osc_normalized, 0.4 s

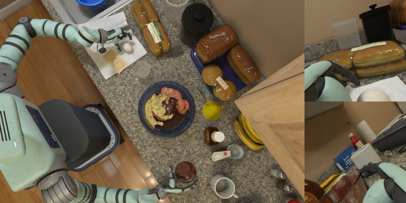R 461 -475 62, 88 47 -7, 48 -88 0, 81, tips 13 -25 95, 17 103 96, 3 103 97. L 578 178 41, 30 -46 -84, -95 -26 -19, 49, tips 13 12 103, 18 -65 105, 5 -33 54. Camera 440 -247 1144, 7 10 -99, 83 -55 0

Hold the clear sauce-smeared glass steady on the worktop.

[0.085, 0.045, -0.027, 0.000, 0.000, 0.000, -1.00, 0.000, 0.034, 0.018, -0.001, -0.035, 0.020, 0.000, -0.022, 0.005, 0.024, -0.049, -0.067, 0.000, 0.000, 0.000, -0.20, 0.000, 0.000, 0.000, 0.000, 0.000, 0.000, 0.000, 0.000, 0.000]
